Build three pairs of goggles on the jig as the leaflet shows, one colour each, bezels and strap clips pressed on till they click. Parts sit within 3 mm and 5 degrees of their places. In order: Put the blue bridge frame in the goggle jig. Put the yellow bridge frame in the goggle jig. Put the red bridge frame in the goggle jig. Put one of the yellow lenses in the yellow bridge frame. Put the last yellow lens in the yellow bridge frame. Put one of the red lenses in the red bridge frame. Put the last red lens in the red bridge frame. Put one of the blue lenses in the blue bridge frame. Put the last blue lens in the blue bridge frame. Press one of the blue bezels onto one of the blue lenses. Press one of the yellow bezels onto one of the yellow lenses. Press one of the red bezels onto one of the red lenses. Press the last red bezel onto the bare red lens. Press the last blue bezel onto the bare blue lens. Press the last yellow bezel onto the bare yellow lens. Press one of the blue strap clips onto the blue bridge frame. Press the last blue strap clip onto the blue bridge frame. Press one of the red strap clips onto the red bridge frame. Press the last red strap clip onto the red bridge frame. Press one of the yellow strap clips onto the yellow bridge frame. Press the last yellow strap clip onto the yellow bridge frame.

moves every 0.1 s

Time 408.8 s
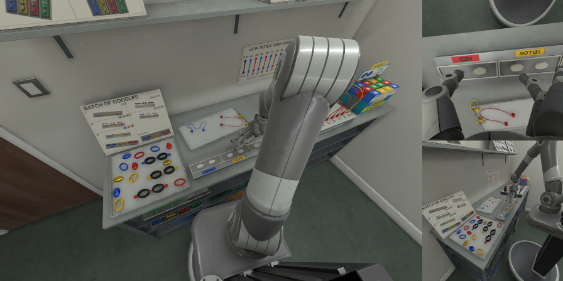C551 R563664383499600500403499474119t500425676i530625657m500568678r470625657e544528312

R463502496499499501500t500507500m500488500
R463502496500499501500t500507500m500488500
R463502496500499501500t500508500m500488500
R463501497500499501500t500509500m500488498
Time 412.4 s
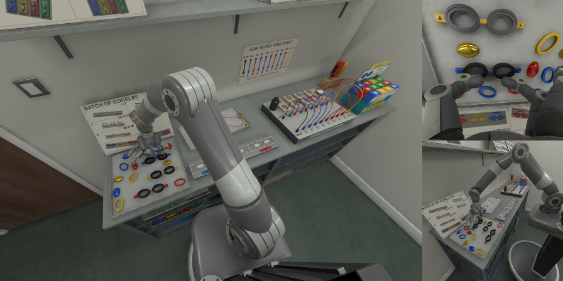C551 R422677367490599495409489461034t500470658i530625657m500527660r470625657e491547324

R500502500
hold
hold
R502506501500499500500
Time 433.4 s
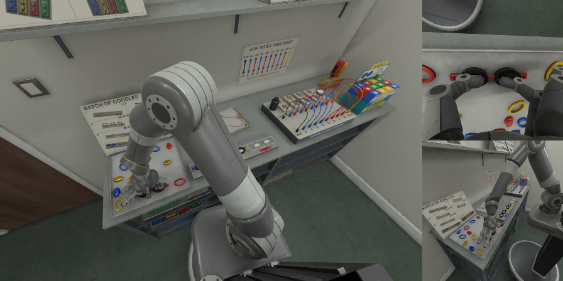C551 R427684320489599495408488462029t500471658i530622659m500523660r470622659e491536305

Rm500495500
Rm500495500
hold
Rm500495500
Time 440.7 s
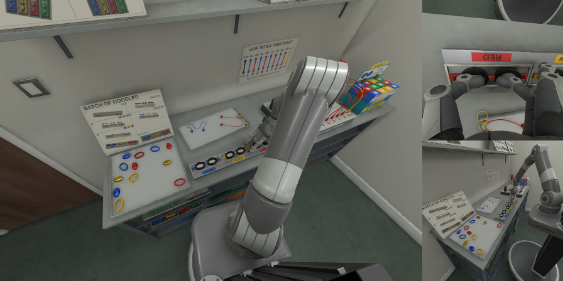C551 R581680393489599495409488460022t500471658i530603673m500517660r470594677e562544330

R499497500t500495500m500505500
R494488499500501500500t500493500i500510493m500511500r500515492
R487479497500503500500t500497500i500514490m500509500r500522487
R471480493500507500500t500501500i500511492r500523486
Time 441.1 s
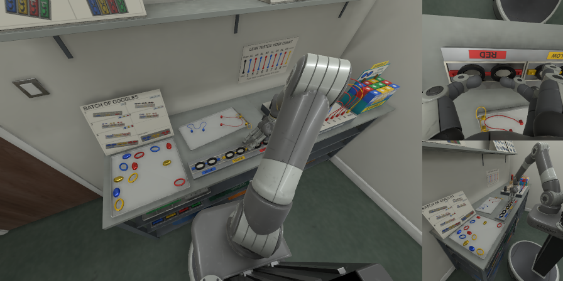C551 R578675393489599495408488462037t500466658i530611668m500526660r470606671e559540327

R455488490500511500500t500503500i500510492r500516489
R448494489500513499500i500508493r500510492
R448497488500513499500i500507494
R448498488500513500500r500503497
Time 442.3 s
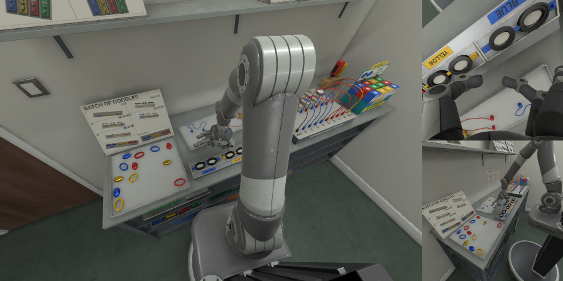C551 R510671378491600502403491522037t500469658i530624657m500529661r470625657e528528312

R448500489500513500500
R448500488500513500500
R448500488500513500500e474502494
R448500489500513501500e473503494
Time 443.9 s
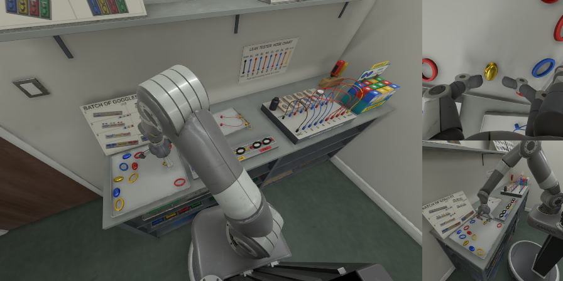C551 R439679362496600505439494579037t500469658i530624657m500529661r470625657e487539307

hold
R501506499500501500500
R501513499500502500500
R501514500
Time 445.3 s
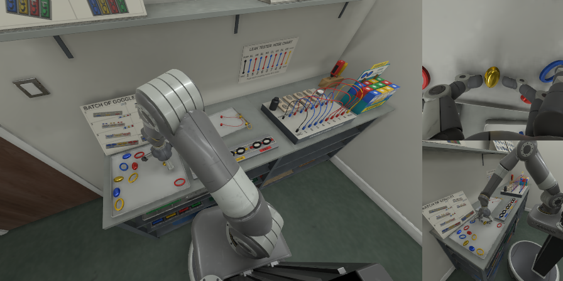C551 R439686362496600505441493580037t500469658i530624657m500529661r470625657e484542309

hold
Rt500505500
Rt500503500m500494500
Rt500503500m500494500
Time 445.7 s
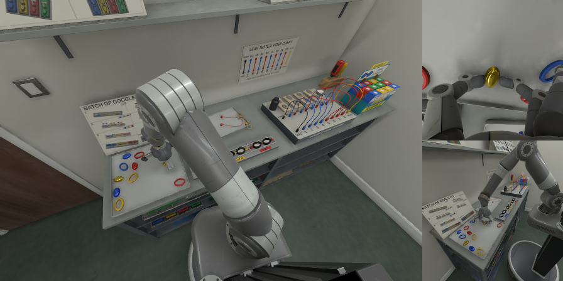C551 R439686362496600505441493580024t500474658i530624657m500521661r470625657e484542309

Rt500503500m500494500
Rt500504500m500494500
Rt500500499m500498499
Rt500501498i500497503m500495497r500497503
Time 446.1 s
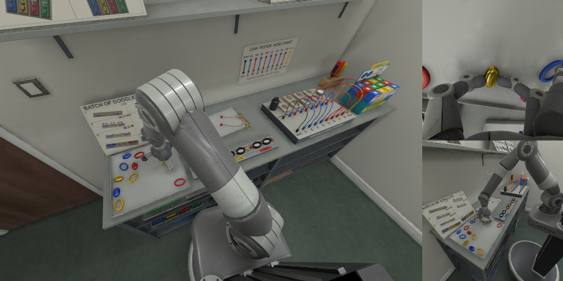C551 R439686362496600505441493580020t500475658i530624657m500518661r470625657e484542309

Rt500502498i500493506r500493506
R500499500t500504498i500493506m500494497r500493506
R500495500i500492506r500494505
R500491500t500505498i500492506m500493497r500492506
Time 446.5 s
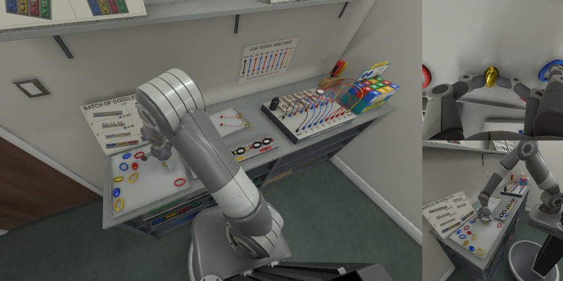C551 R439684362496600505441493580019t500475658i530616664m500517660r470617663e485542309

R501488500i500492506m500492497r500492506
R500487500t500506498i500492505r500492506
R500486500i500492505r500493505
R500489500i500492505m500492496r500495503
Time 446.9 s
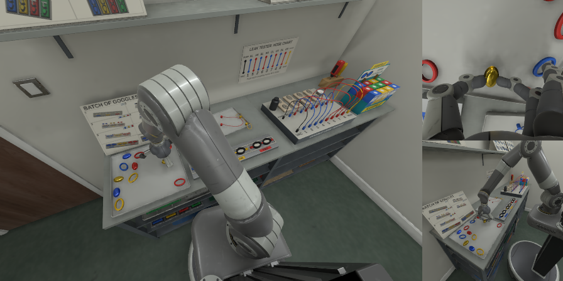C551 R439679362496600505441493580019t500475658i530606671m500517661r470608670e487539307

Ri500492505r500499501
R500499501m500491495r500499500
Rr500498501
hold
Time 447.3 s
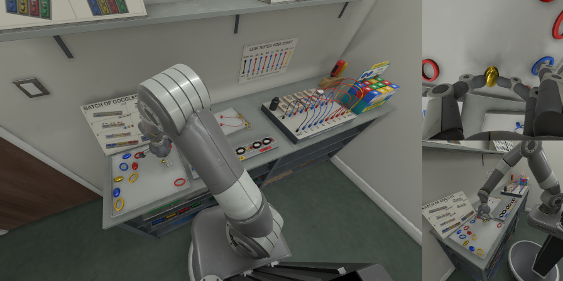C551 R439678362496600505441493580019t500475658i530600675m500517661r470605672e487538306

R504495500r500496502
R511486501
R523483502500501500500r500496502
R537487504500502500500r500496502
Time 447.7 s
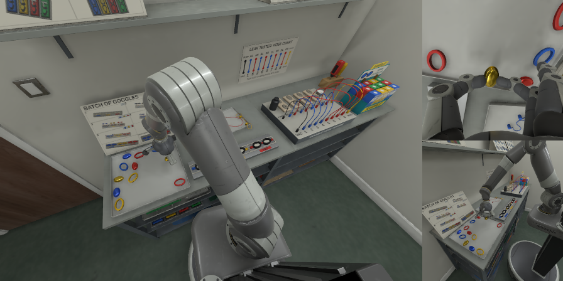C551 R446673362496600505441493581019t500475658i530600675m500517661r470601674e492535305

R546492505500502500500
R549495505
R549498505500501500500r500497501
R548500505500502499500
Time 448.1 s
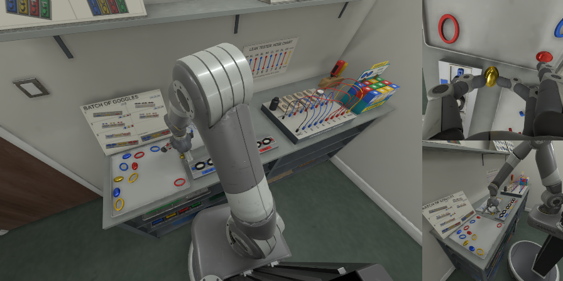C551 R468671365495600506443492582019t500475658i530600675m500517661r470597675e504529303

R548500505499502499500
R549499505499502499500r500498501
R549500506500502500500
R548500506500502500500
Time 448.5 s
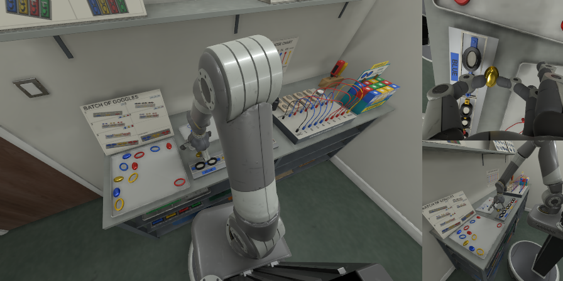C551 R490671368495600506446493584019t500475658i530599675m500517661r470595676e513526304

R549500505500502499500
R549500505500502499500
R549501505500502499500
R548502505e511500504
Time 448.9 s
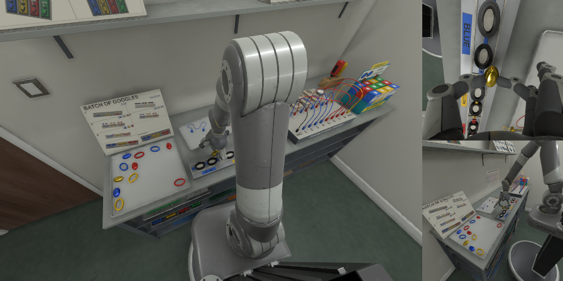C551 R512671370496600506448493585019t500475658i530599675m500517661r470595676e521525304

R546504505500502499500
R542506504
R532508503500502500500
R519510502
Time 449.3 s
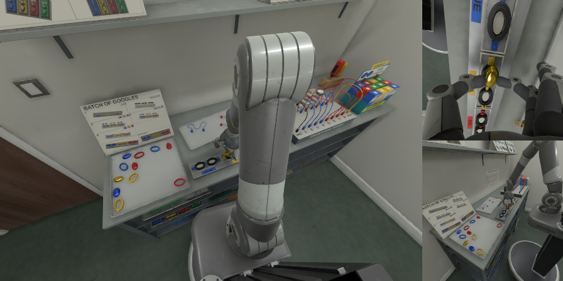C551 R528674372496600506450493586019t500475658i530599675m500517661r470595676e526526308

R509508501
R503504501
hold
hold
hold
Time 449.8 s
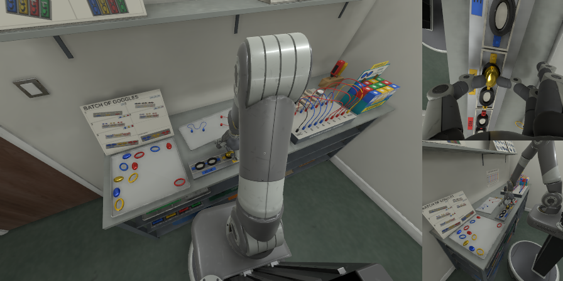C551 R530676372496600506450493586019t500475658i530599675m500517661r470595676e526527310

R501500500500501500500
R501502500
R500504500
R500503500
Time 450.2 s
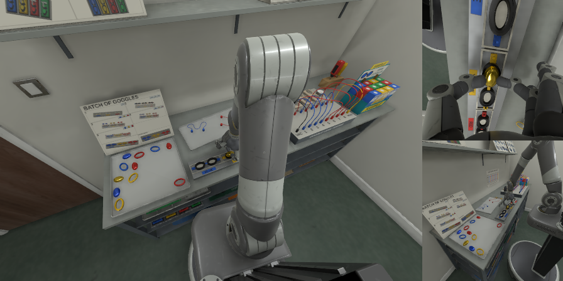C551 R530677372496600506451493587019t500475658i530599675m500517661r470595676e526527311

R500502500
hold
hold
hold
Rt500503499m500496498
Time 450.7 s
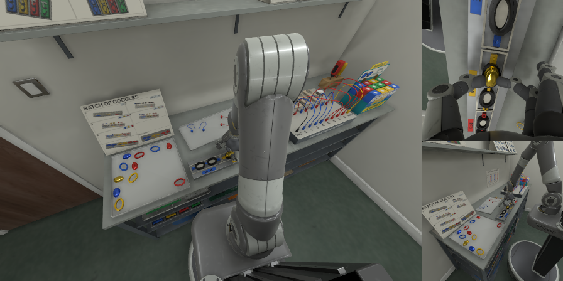C551 R530677372496600506451493587019t500475658i530599675m500517661r470595676e526528311

Rt500501500m500499500
Rt500498500m500502500
Rt500497500m500503500
Rt500495500m500505500
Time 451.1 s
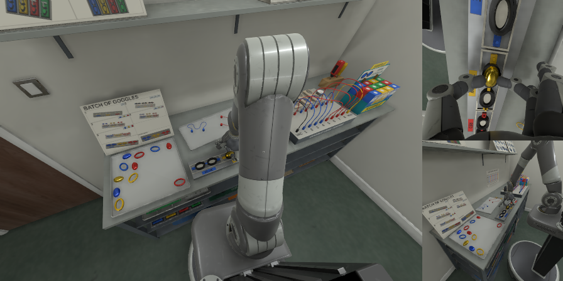C551 R530677372496600506451493587021t500474658i530599675m500519661r470595676e526528311

Rt500493500i500512493m500510500r500514492
Rt500496500i500515491r500519489
Ri500514491r500520488
Ri500509493r500517488
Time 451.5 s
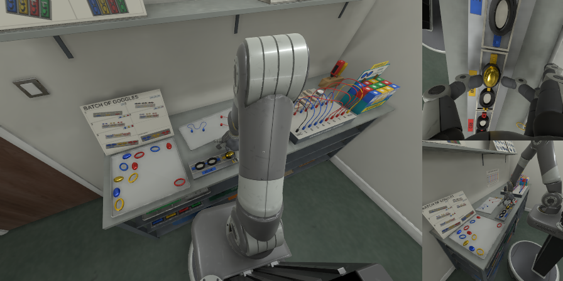C551 R530677372496600506451493587035t500469658i530613667m500528661r470612667e526528311

Ri500506495r500512491
Ri500505496
Ri500506495r500504497
Rm500500499
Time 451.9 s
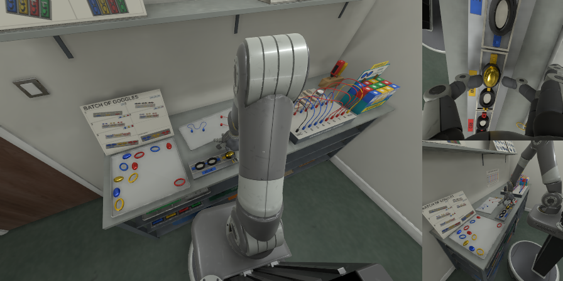C551 R530677372496600506451493587036t500469658i530617664m500528661r470624658e526528311

R500499500i500505496
Ri500505496r500501499
Rr500502498
R497495499i500505495
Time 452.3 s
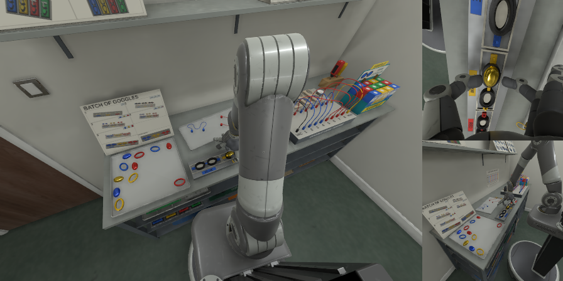C551 R530677372496600506451493587036t500469658i530621660m500528660r470623659e526527311

R491485498500501500500
R478483494500502500500
R461490490499503500500i500505496r500503497
R451496489499504499500
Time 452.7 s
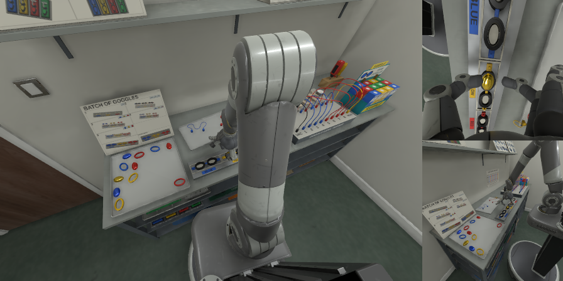C551 R520672369496600506454493588036t500469658i530620661m500528660r470623659e523525305

R448498489500504499500
R448498488500504500500
R449499488499504501500i500502498
R449500488499503501500
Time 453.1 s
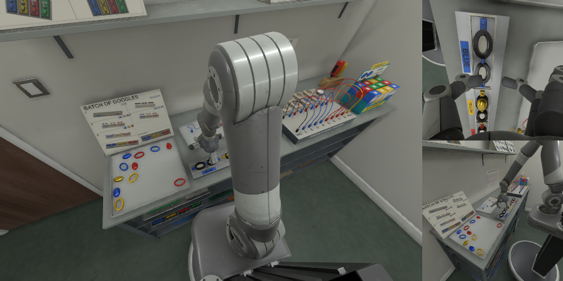C551 R497671364498600505460494591036t500469658i530624658m500528660r470622659e516525301

R448500488500503500500
R449500488500504500500
R449500487500504501500
R449500488500504501500i500503497
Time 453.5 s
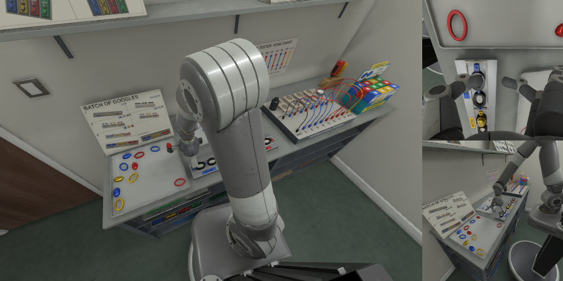C551 R474671358498600505465494594036t500469658i530623659m500528660r470622659e506527299

R449500488499504500500e475508495
R448500488499504500500e474509495
R449500488500504501500e475509496
R450500488500504501500
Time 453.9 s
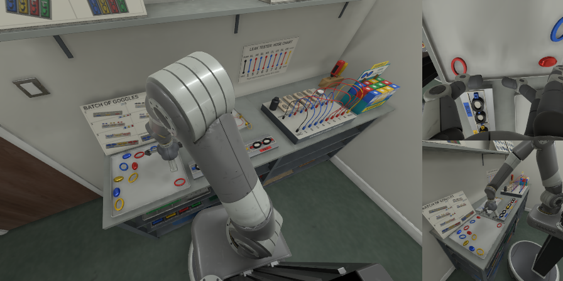C551 R451671353499600505472495596036t500469658i530622659m500528660r470622659e495530296

R449500488500503501500
R448500488500503501500
R449500488500504501500
R450500488500504500500
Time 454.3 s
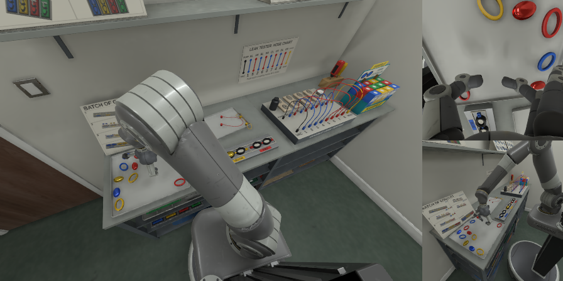C551 R428671347499600504477495597036t500469658i530622659m500528660r470622659e483536295

R449500489500504500500
R449500489499504501500
R449500488499504501500
R450502488500504501500
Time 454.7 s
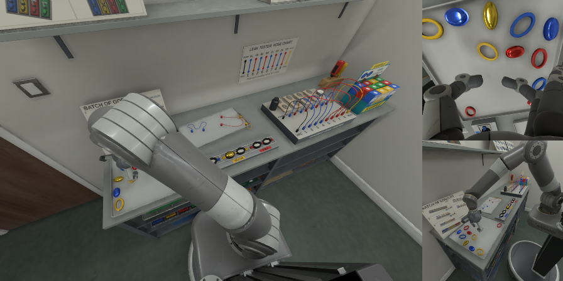C551 R405671342500600503484497599036t500469658i530622659m500528660r470622659e471545293

R449504487500503501500
R452506489500503501500
R457510491500504501500
R467514492500504501500
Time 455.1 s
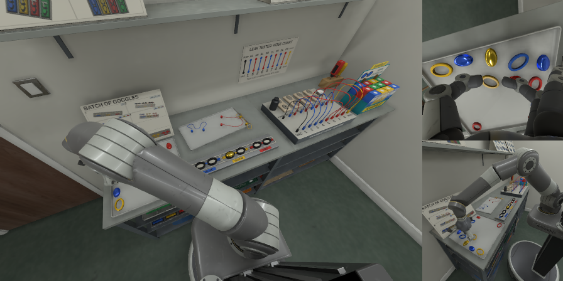C551 R383674337500600503490497599036t500469658i530622659m500528660r470622659e459558292

R481516495
R493512499500501501500
R499505500
R500500500
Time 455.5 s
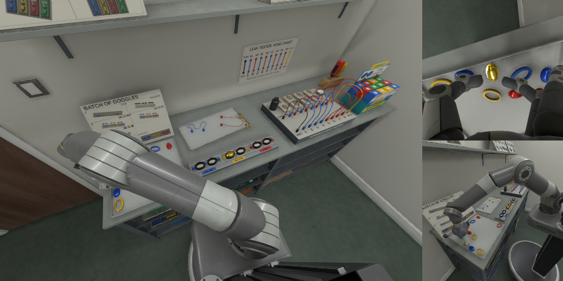C551 R378679335500600503493497600036t500469658i530622659m500528660r470622659e455564292

hold
hold
hold
R502506501500498500500
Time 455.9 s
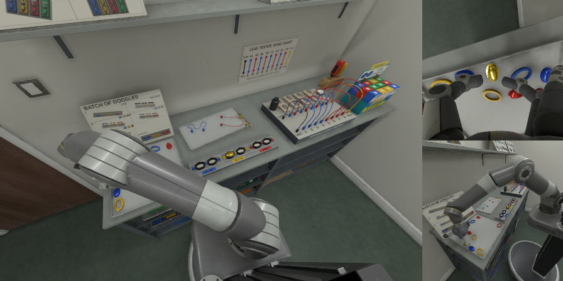C551 R378679335500600503492497600036t500469658i530622659m500528660r470622659e455564292

R503513502500495500500
R502514502
R501511501
R501508500
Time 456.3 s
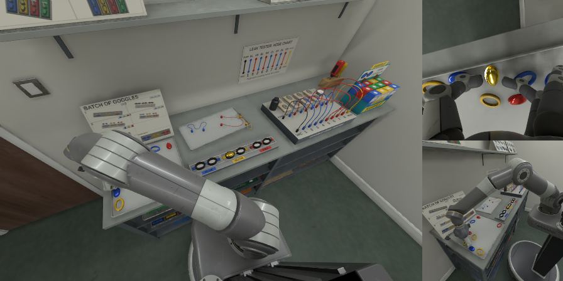C551 R379685336500600503488497599036t500469658i530622659m500528660r470622659e454566293

R500505500
R500502500
R500502500t500500499
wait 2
Rt500505500i500502498m500496500r500502498
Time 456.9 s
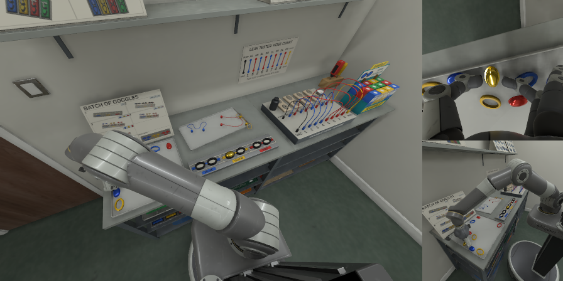C551 R379686336500600503488497599036t500469657i530622659m500528660r470622659e454566294

Rm500495500
hold
Rt500504500m500495500
Rm500495500
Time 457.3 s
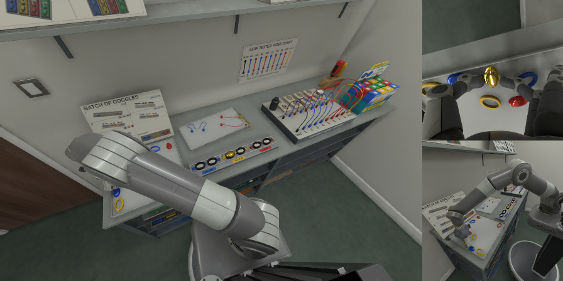C551 R379686336500600503488497599027t500473658i530621660m500523660r470621660e454566294

Rt500503500m500495500
Rt500503500m500495500
Rt500504500m500495500
Rt500499500m500500501
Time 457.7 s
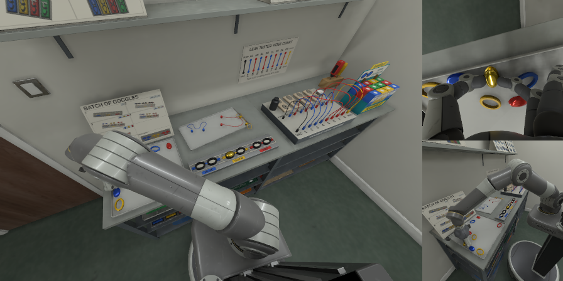C551 R379686336500600503488497599019t500476658i530621660m500519660r470621660e454566294

Rt500501499i500502498m500497498r500502498
Rt500503498i500499501m500494497r500499501
Rt500502499i500497502m500496498r500497502
Rt500504499i500496503m500494498r500496503
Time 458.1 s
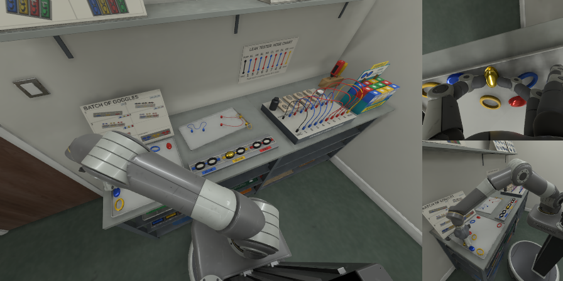C551 R379686336500600503488497599019t500476658i530618662m500518660r470618662e454566293

R500497500t500504498i500495504m500493497r500495504
R500493500t500505498i500492506m500492497r500492506
R501489500t500506498i500492506m500491496r500492506
R501487500
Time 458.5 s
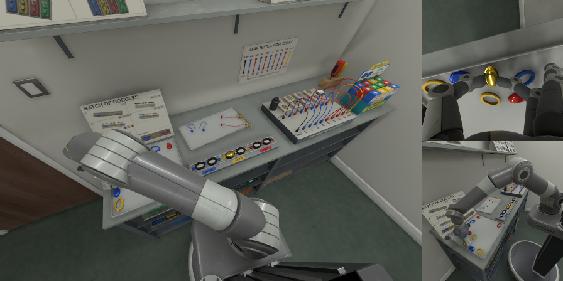C551 R379682336499600503488497599019t500476658i530611668m500518660r470611668e455565293

R500486500i500494504r500494504
R500487500
R500492500
hold
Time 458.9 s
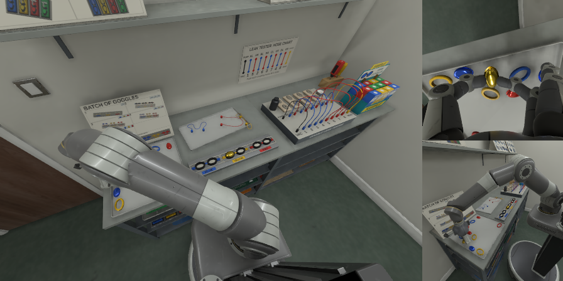C551 R379678336500600503488497599019t500476658i530606671m500518660r470606671e456562292

R500500500i500498501r500498501
hold
R501497501
R504487502i500498501r500498501
R510476503500499500500
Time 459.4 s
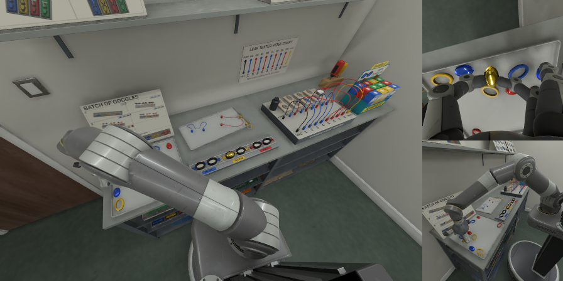C551 R380674336500600503488497599019t500476658i530603673m500518660r470603673e457561292

R525473506i500497501r500497501
R540477509500499500500e525469496
R547484511i500497501r500497501
R549491511500498499500i500496502r500496502
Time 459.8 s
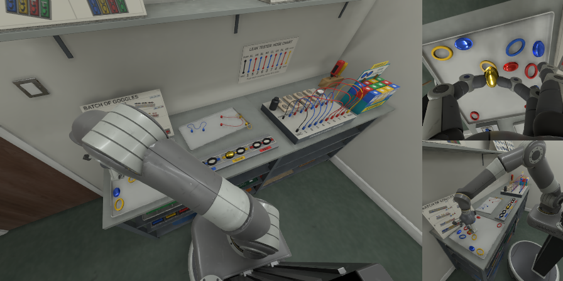C551 R397665341499600504486496599019t500476658i530600674m500518660r470600674e468548291

R550496513t500506497i500495502r500495502
R550498513499499499500
R550499512499499500500
R551499513500499499500
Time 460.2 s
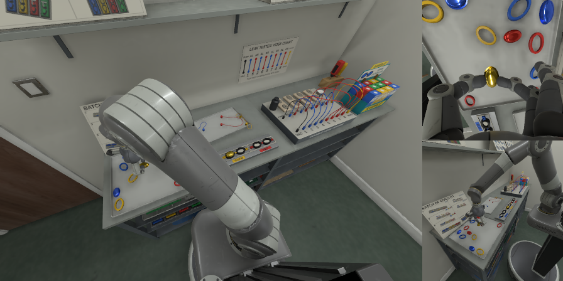C551 R420665346498600503484497599019t500476658i530595676m500518660r470595676e480538293

R551500513500499499500
R550500513500499499500
R550500512500499499500
R550499512500498499500
